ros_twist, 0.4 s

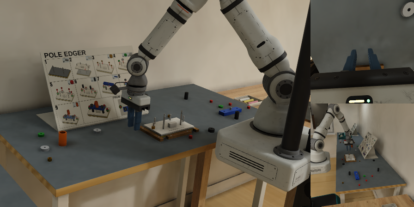R 430 323 55, 0 -1 -100, 100 -10 0, 27. Base. Camera -563 1262 614, 65 -68 -33, -70 -71 8

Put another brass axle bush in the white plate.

twist: {linear: {x: 0.016, y: 0.223, z: -0.003}, angular: {x: 0.00, y: 0.00, z: 0.00}}
gripper: {position: 0.027}
cmd_vel: {linear: {x: 0.000, y: 0.000}, angular: {z: 0.000}}
